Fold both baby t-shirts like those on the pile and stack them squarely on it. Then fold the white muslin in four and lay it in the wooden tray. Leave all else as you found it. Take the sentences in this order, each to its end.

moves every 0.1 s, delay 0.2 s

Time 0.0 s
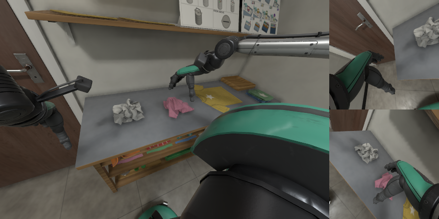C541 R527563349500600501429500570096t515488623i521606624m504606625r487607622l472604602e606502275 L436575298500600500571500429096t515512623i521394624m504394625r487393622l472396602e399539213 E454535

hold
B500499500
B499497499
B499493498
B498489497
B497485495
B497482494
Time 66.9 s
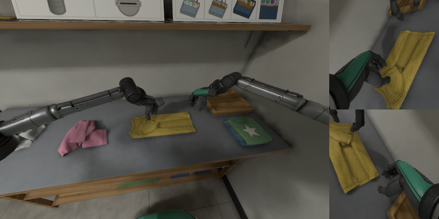C543 R549600361500600500429500570035t515522624i521572625m504572625r488572622l472574609e614549276 L491601342498600497453496412035t515478624i521428625m504428625r487428622l472426609e410552274 E491534

R498500505501483501500 L518500492500517500500
R497500505501482501500 L520500492500518500500
R497500504500481501500 L522500492500519500500
R497500503500481501500 L524500493500519500500
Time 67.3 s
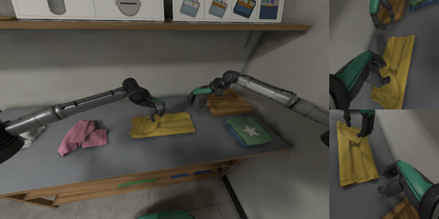C543 R549601363499600501413498550035t515522624i521572625m504572625r488572622l472574609e610551280 L499601339497600498432496427035t515478624i521428625m504428625r487428622l472426609e412553275 E491534

R496500503501481501500e486501513 L526500494500518500500
R496501503501482500500e485500514 L527500495500517499500
R496501503501484500500e485501513 L526500496500516499500
R495501502500486501500 L525501497500515500500
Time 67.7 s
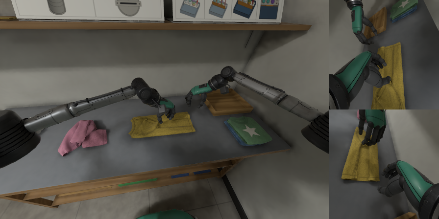C543 R547601365497600501403497524035t515522624i521572625m504572625r488572622l472574609e604552285 L510601336497600499414496448035t515478624i521428625m504428625r487428622l472426609e420554279 E491534

R495501501500488501500 L525501499500512500500
R496502500500490500500 L524501500500509500500e523498507
R496502500500492501500 L525502501500508500500e524498507
R496503500500493501500 L526502503500507500500e526500506
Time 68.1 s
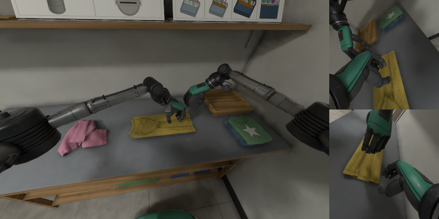C543 R545602365496600500400496505035t515522624i521572625m504572625r488572622l472574609e598553289 L521602335496600499406496465035t515478624i521428625m504428625r487428622l472426609e430554282 E491534

R495505499500494501500 L526504503500506500500e528502505
R495505500500495501500 L526504503500505500500e528501503
R495506499500495500500 L526506502500505499500e528501502
R495507499500496500500 L524507502500504499500e526498502
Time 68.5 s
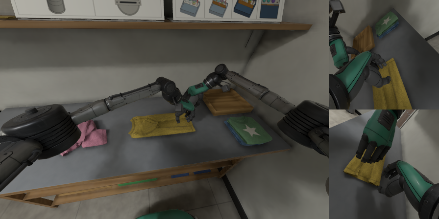C543 R543603365494600500400494496035t515522624i521572625m504572625r488572622l472574609e595554291 L532603336496600499403496475035t515478624i521428625m504428625r487428622l472426609e442554284 E491534

R495506499500497501500 L520507503501503500500e522494501
R497507499500497501500 L515507503501502500500e519496501
R498508499 L511508502
R498509499 L508509500
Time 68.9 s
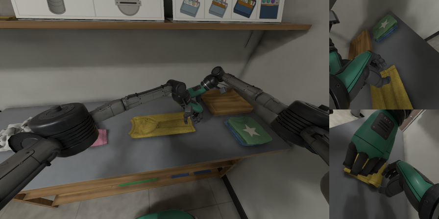C543 R541607365493600499401493490035t515522624i521572625m504572625r488572622l472574609e592555292 L541607338496600499402496480035t515478624i521428625m504428625r487428622l472426609e452553285 E491534

R498508500 L505508500
R498507500 L503507501
R499506500 L501506501
R500504500 L500504500
